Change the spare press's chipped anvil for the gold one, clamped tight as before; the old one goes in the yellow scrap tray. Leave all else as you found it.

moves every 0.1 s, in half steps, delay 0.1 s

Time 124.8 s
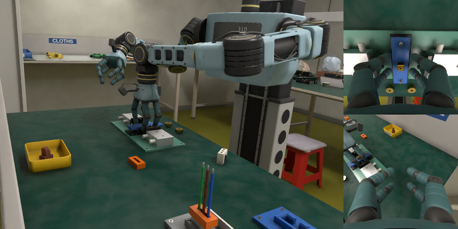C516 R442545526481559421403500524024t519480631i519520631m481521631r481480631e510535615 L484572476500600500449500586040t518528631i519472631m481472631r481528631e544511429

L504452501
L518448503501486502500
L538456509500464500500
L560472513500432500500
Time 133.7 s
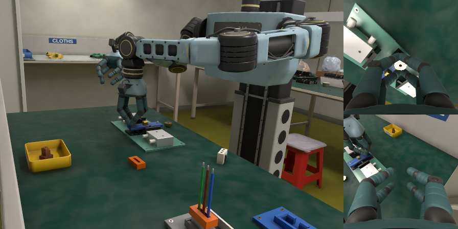C516 R442545526481559421403500524024t519480631i519520631m481521631r481480631e510535615 L474568470500600500412500547000t519501630i519494631m481497630r481505630e541509433

L502500499500652500500
L502498499500652500500
L501498497500652500500
L501500497500652500500r500478487
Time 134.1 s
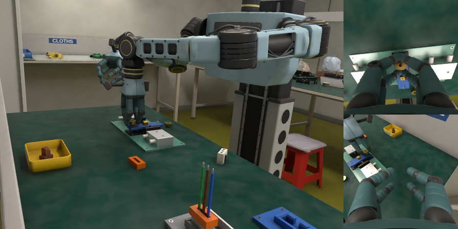C516 R442545526481559421403500524024t519480631i519520631m481521631r481480631e510535615 L474568470500600500482500598000t519501630i519494631m481498630r481505630e541508434

L502500499500652500500
L502500499500652500500
L502498499502654499500
L502498499502654499500
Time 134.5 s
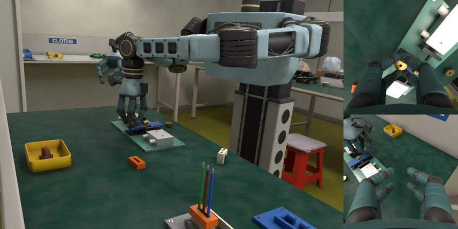C516 R442545526481559421403500524024t519480631i519520631m481521631r481480631e510535615 L474568470500600499565500576000t519501630i519494631m481498630r481506631e541507434

L502500499502652499500m500519488
L502500499500652500500
L502500499500644500500
L502500499500602500500
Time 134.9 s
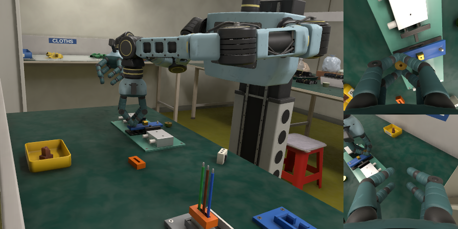C516 R442545526481559421403500524024t519480631i519520631m481521631r481480631e510535615 L474568470500600500599500486000t519501630i519494631m481498629r481506631e541506434

L502498499500554500500
hold
hold
hold
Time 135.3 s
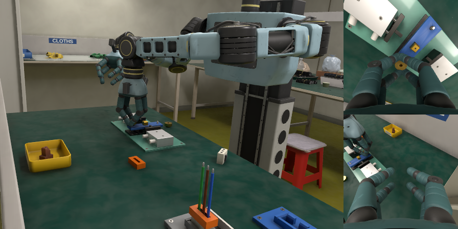C516 R442545526481559421403500524024t519480631i519520631m481521631r481480631e510535615 L474568470500600499593500463000t519501629i519494631m481499629r481506631e541506434

hold
L502500499500488500500t500490494i500521488m500516490r500479488
L502500499500472500500t500498498i500511494m500506496r500489494
L502498499500432500500t499507501i500498499m500494501r500501499
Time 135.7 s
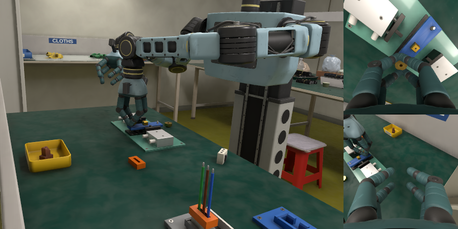C516 R442545526481559421403500524024t519480631i519520631m481521631r481480631e510535615 L474568470500600499595499468000t519502629i519495631m481498629r481506631e541506434

L502498499501392502500t499510502i500493500m500490502r500506500e502512499
L504498499501364502500t499510502i500491501m500490502r500508501
L504500501500352500500t500508501i500492501m500491502r500508501
L504498501500350500500t500504501i500497501m500496501
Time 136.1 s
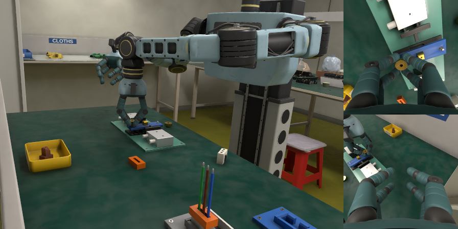C516 R442545526481559421403500524024t519480631i519520631m481521631r481480631e510535615 L474568470500600500593500537008t518513631i519488631m481489631r481512631e541507434

L503500501500348500500t500500499m500499500r500501500
L502500499500348500500t500498500i500501500r500499500
L502500499500348500500
L504498499498350501500t500499500
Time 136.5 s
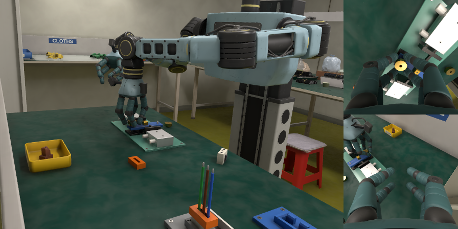C516 R442545526481559421403500524024t519480631i519520631m481521631r481480631e510535615 L474569470501600500529499596009t519512631i519487631m481488631r481513631e541508434

L504498499498350501500
L503498501498350501500
L503498501500348500500
L503498501500348500500
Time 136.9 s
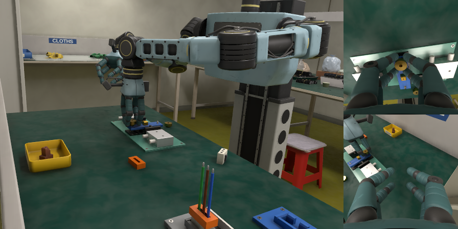C516 R442545526481559421403500524024t519480631i519520631m481521631r481480631e510535615 L474568470500600500444500583008t519512631i519488631m481488631r481512631e541509434

L502498499500348500500
L504500499500348500500
L504500499498350501500
L504500499498350501500e499514504
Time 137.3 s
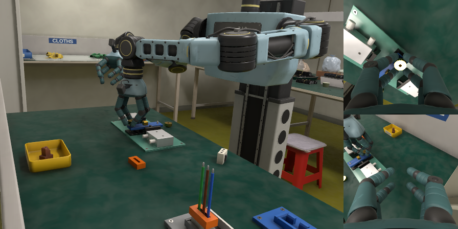C516 R442545526481559421403500524024t519480631i519520631m481521631r481480631e510535615 L474568470500600500400500497008t519512631i519488631m481488631r481512631e542510434

L503498501500350500500
L503498501500348500500
L503498501500348500500
L502500499500348500500
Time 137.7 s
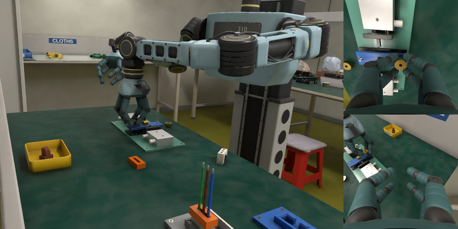C516 R442545526481559421403500524024t519480631i519520631m481521631r481480631e510535615 L474568470500600500439500420008t519512631i519488631m481488631r481512631e542512434

L502500499500348500500
L502498499500350500500
L504498499500350500500
L504500499500350500500
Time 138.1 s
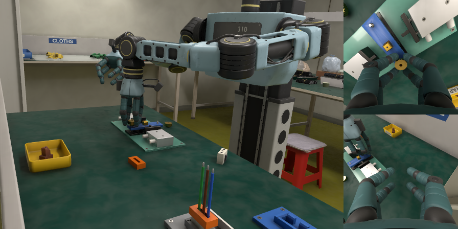C516 R442545526481559421403500524024t519480631i519520631m481521631r481480631e510535615 L474568470500600500513500401008t519512631i519488631m481488631r481512631e542514434

L504500499500356500500
L502498499500398500500
L503498501500446500500
hold
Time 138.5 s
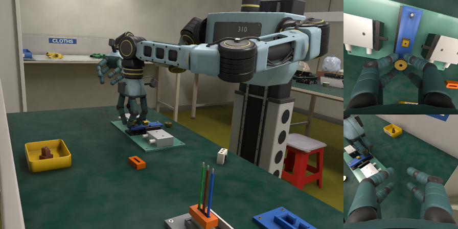C516 R442545526481559421403500524024t519480631i519520631m481521631r481480631e510535615 L474568470500600500570500429008t519512631i519488631m481488631r481512631e542515435

hold
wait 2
Lt500495500i500505500m500505500r500495500
hold
Lt500495500i500505500r500495500
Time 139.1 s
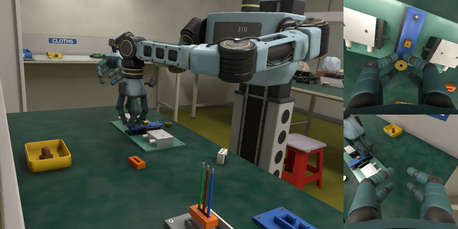C516 R442545526481559421403500524024t519480631i519520631m481521631r481480631e510535615 L474568470500600500572500430002t519509631i519491631m481491631r481509631e542515435

Lt500495500i500505500m500505500r500495500
Lt500497498i500504498m500504498r500496498
Lt500492496i500511495m500511495r500489495
Lt500488494i500518491m500517491r500483491
Lt500488495i500518491m500518491r500482491
